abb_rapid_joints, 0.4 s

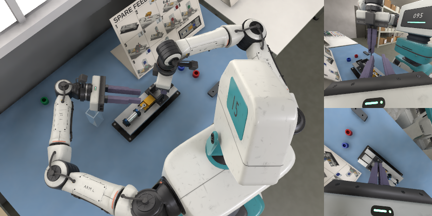R joints 94 20 -80 102 -84 100 -143, 401 -38 150, 0 0 -100, -72 69 0, 4. L joints 65 37 -68 70 -31 92 -77, 424 67 166, -52 -84 -17, -84 47 25, 30. Torso joints 304. Base. Camera 0 277 1197, 30 -24 -92, -53 -85 4
T_ROB_R: MoveAbsJ [94.4,20.0,-80.4,102.5,-83.6,99.9,-142.6], vmax, fine, tool0;
T_ROB_R: g_MoveTo 4.3;
T_ROB_L: MoveAbsJ [64.6,37.0,-67.6,70.0,-31.1,92.3,-76.7], vmax, fine, tool0;
T_ROB_L: g_MoveTo 29.6;
Set_torso [303.7];
Set_base [0.0,0.0,0.0];

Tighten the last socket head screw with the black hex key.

T_ROB_R: MoveAbsJ [94.3,19.9,-80.5,102.5,-83.7,99.8,-142.3], vmax, fine, tool0;
T_ROB_R: g_MoveTo 0.3;
Set_base [-0.1,0.0,0.0];
